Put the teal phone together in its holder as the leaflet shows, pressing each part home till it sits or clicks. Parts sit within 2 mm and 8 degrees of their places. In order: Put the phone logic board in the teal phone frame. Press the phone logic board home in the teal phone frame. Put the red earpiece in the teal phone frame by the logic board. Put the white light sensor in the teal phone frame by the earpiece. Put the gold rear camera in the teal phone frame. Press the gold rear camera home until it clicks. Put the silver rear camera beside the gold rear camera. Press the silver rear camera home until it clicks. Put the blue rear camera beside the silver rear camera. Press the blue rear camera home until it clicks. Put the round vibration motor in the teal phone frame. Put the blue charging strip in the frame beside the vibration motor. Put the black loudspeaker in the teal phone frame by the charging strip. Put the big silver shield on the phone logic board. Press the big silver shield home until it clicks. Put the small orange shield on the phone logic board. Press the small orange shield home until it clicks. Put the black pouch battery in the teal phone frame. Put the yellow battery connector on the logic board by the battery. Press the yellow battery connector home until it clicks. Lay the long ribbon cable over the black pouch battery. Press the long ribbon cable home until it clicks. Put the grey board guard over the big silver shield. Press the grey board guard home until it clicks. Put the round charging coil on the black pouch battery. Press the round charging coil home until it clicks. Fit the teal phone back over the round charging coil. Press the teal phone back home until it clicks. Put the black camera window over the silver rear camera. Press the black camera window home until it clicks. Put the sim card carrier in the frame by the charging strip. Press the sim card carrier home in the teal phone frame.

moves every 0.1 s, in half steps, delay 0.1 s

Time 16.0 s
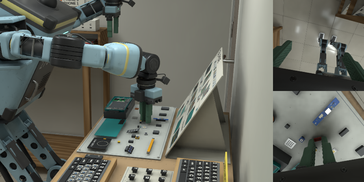C516 R513626608501600501572499431015e452556564 L478570729500600500482500402110e471538802

R484456537498488500500
R472464566498478500500e513474517
R459478592500468502500e522480527
R454490605500464502500e528486535
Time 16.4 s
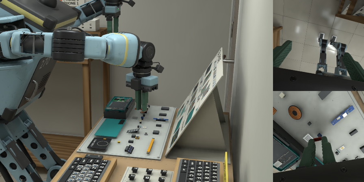C516 R508618619502600500581499441015e453551565 L478570729500600501482501402110e471538802

R452498609500462500500
R454500605500464500500
R457500598502466500500
R464502582502470502500
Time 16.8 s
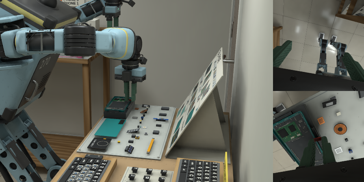C516 R498618642501600500594499465015e460549575 L478570729500600501482501402110e471538802

R471504564500478502500
R480506543500486500500
R489504525500492500500
R495502510500496500500
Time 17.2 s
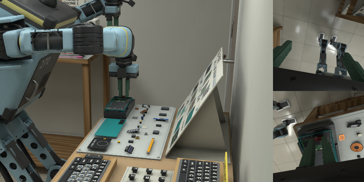C516 R493618654501600500598499479015e466550584 L478570729500600500482500402110e471538802

hold
hold
hold
R502504500
R502508500
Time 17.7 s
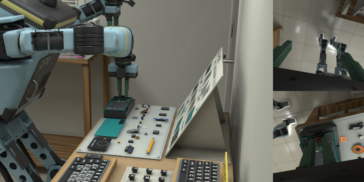C516 R492619655501600500598499481015e466550585 L478570729500600500482500402110e471538802

R500510500
R500508500502500500500
R498506500
hold
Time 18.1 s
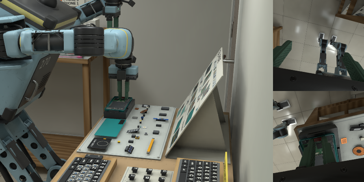C516 R492621655501600500598499481015e466551585 L478570729500600500482500402110e471538802

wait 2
R500500500
R500500500500500500510
R500500500500500500504
hold
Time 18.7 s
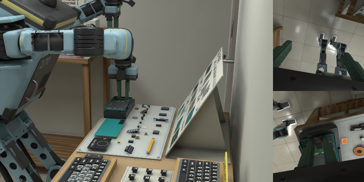C516 R492621655501600501598499481025e466552584 L478570729500600500482500402110e471538802

hold
hold
R500496500
R500492500
hold
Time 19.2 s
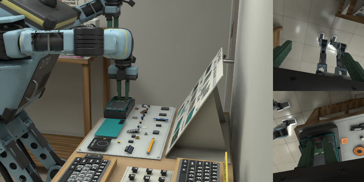C516 R492621655501600501598499481019e466551584 L478570729500600500482500402110e471538802

hold
R502500500500500500481
Re500492502
R500500500
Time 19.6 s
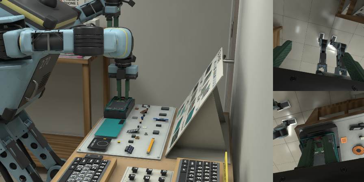C516 R492620655501600501598499481019e466551584 L478570729500600500482500402110e471538802

hold
hold
R500502500
R500506500
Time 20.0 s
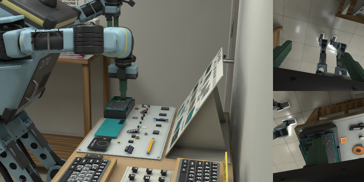C516 R492620655501600501598499481000e466550584 L478570729500600500482500402110e471538802

R500506500
R500504500
hold
hold
R502490500
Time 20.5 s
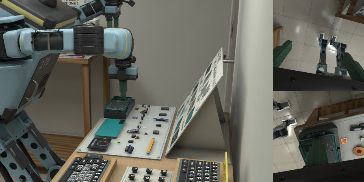C516 R492621655501600501598499481000e466551584 L478570729500600500482500402110e471538802

R506482496500498500500
R527484484500496500500
R550494471500492500517
R572500460500488500500
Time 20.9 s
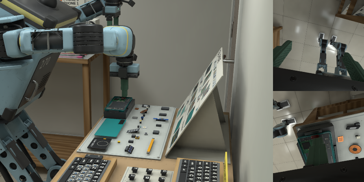C516 R495618654501600501598499483000e466550584 L478570729500600500482500402110e471538802

R582502453500486500500
R572504460500488500500
R554506469500492500500
R535508480498494498500
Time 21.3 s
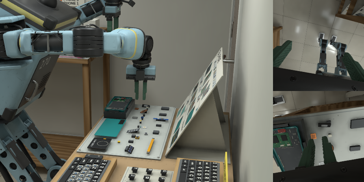C516 R511618645500600501600500492017e466552583 L478570729500600501482501402110e471538802

R519508489498496498500
hold
R502502500
hold
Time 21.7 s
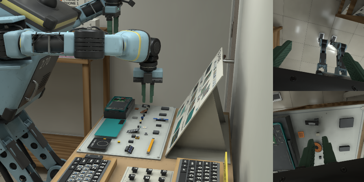C516 R516620642501600500600499495017e466554584 L478570729500600500482500402110e471538802

R500500500
hold
R500500500502508500500
R500502500502516500500
R498504498500520500500
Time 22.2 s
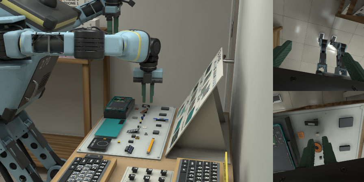C516 R516620642501600501600499491017e466554584 L478570729500600500482500402110e471538802

R498506498500518500500e502494504
R498512500500510500500
R500516502
R500520500
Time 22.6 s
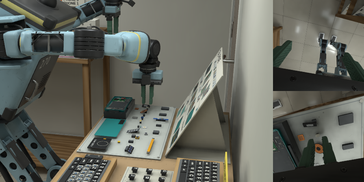C516 R516622642501600501598499480017e466553584 L478570729500600500482500402110e471538802

R500518500
R500514500
R500510500
hold
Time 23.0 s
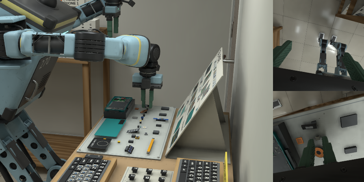C516 R516625642501600501598499481017e467555585 L478570729500600500482500402110e471538802

R500502500
hold
R500502500500500500490
hold
hold
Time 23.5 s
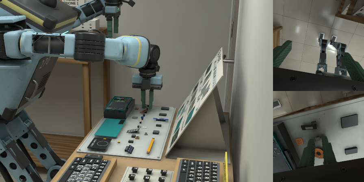C516 R516626642501600501598499481010e467556585 L478570729500600500482500402110e471538802

hold
hold
R500500500500500500497
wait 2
R500490500
R496480500
R484470507
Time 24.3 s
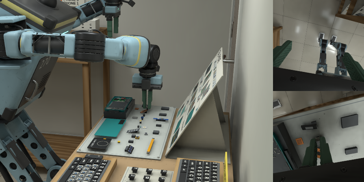C516 R516625642501600501598499481008e467556584 L478570729500600500482500402110e471538802

R469466518
R446470529
R426480536
R420490540
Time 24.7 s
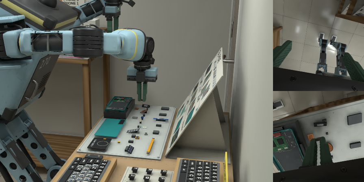C516 R508619646501600501598499481008e465551583 L478570729500600500482500402110e471538802

R422498540
R434502536e502488508
R447504527
R465504516
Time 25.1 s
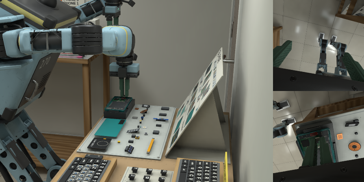C516 R492618654501600501598499481008e465549583 L478570729500600500482500402110e471538802

R480506509
R492504504
R498502502
hold
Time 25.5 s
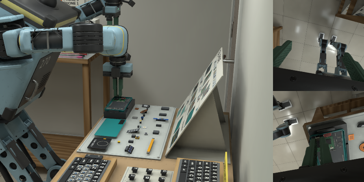C516 R487619656501600501598499481008e465549584 L478570729500600500482500402110e471538802

hold
R500506500
R500510500
R500510500
R500508500
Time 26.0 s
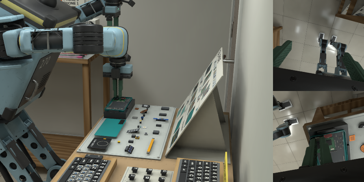C516 R486620656501600501598499481008e466550584 L478570729500600500482500402110e471538802

hold
R500502500
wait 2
R500500500
R500500500500498500504
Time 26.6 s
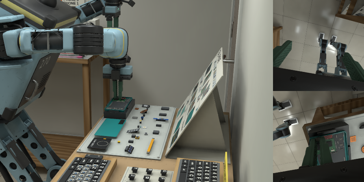C516 R486621656501600501598499481008e466550584 L478570729500600500482500402110e471538802

hold
R500500500500500500500
hold
R500498500
R500494500
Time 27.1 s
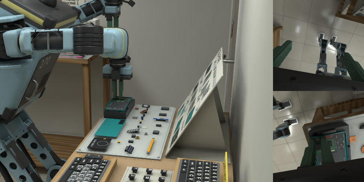C516 R486621656501600501598499481012e466550584 L478570729500600500482500402110e471538802

R500490500
hold
hold
R500502500500500500488
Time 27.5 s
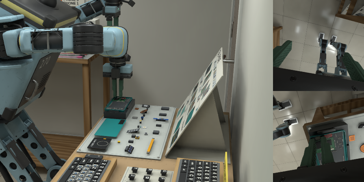C516 R486619656501600501598499481012e466550584 L478570729500600500482500402110e471538802

hold
hold
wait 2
R500502500
R500506500
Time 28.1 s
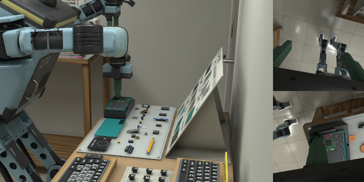C516 R486620656501600501598499481000e466550584 L478570729500600500482500402110e471538802

R500506500
R500504500
hold
hold
R502490496500502500500
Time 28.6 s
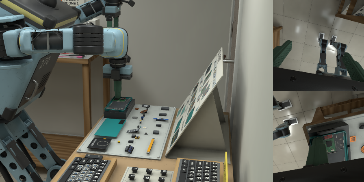C516 R486621656501600501598499481000e466550584 L478570729500600500482500402110e471538802

R503482488500506500500
R508486464500520500500
R514494435500534502521
R523498405500548502500
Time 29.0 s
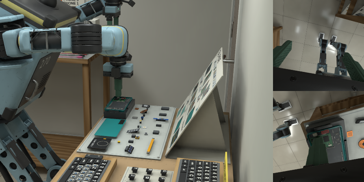C516 R487618653501600500597499474000e464549581 L478570729500600500482500402110e471538802

R528500386500558500500e446498427
R527502380500562500500e442498431
R527500378500564500500e440500437
R529498378498564500500
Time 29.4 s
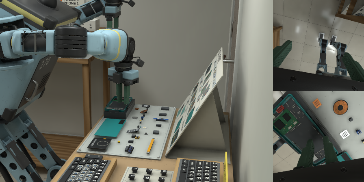C516 R493618629501600501578500437021e453549565 L478570729500600500482500402110e471538802

R529500378498562500500
R527502378500564500500
R527502380500564500500
R528502384500560500500e467500478
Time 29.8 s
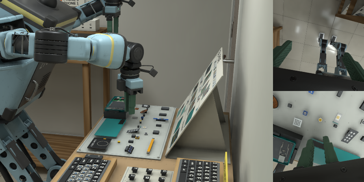C516 R500618602501600501538501408021e441551554 L478570729500600500482500402110e471538802

R526504392498556500500
R523508409498548498500
R516514429498536500500
R510512455500522500500
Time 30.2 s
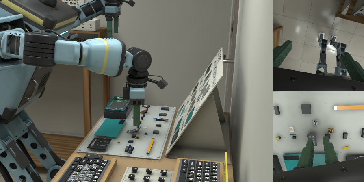C516 R505618581501600501500501400021e435552550 L478570729500600500482500402110e471538802

R505512478500512498500
hold
hold
hold
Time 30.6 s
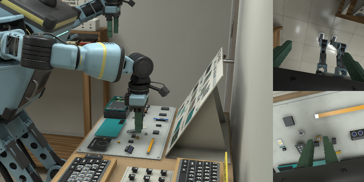C516 R507621572502600501485501401021e434553550 L478570729500600500482500402110e471538802

R502500500
R502502500
R500510502
R500518502498500502500
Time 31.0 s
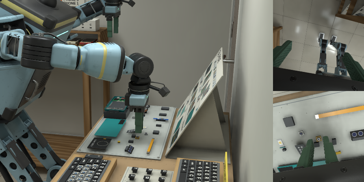C516 R507622572502600501485501401021e434553550 L478570729500600500482500402110e471538802

R500522500
R500520500500500500500
R500516500
R500512500
